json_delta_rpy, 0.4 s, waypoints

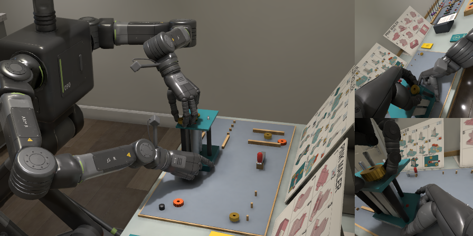R 490 -47 26, -1 76 -64, 100 1 0, 67, tips 15 -8 124, 16 102 125, 6 45 63, -10 43 56, -22 42 51. L 457 -42 168, 0 0 -100, -86 52 0, 26, tips 16 -26 124, 24 -67 125, 6 -67 125, -9 -40 61, -21 -39 55. Base. Camera 896 -1253 821, -31 84 -45, 94 32 -6

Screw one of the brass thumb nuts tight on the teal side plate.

{"right": {"position": {"x": 0.1, "y": -0.5, "z": -0.6}, "rotation": {"roll": 0.1, "pitch": 0.1, "yaw": 0.0}, "grip": 0.54, "thumb": {"thumb_x": -0.5, "thumb_y": 25.9, "thumb_z": 2.9}, "index": {"index_x": 0.4, "index_y": -25.0, "index_z": 3.6}, "middle": {"middle_x": 0.0, "middle_y": -0.8, "middle_z": 0.6}, "ring": {"ring_x": -0.1, "ring_y": 0.3, "ring_z": 0.0}, "little": {"little_x": 0.7, "little_y": -0.8, "little_z": 0.5}}, "left": {"position": {"x": -0.6, "y": -2.1, "z": 0.9}, "rotation": {"roll": -0.1, "pitch": -0.2, "yaw": 42.2}, "grip": 0.06, "thumb": {"thumb_x": -1.0, "thumb_y": -6.8, "thumb_z": 0.0}, "index": {"index_x": 0.0, "index_y": 5.8, "index_z": 0.0}, "middle": {"middle_x": 0.0, "middle_y": 5.9, "middle_z": 0.0}, "ring": {"ring_x": -1.0, "ring_y": 0.0, "ring_z": 4.9}, "little": {"little_x": 0.1, "little_y": 0.0, "little_z": 4.0}}, "base": {"forward": 0.1, "left": -0.1, "turn_left": 0.0}}
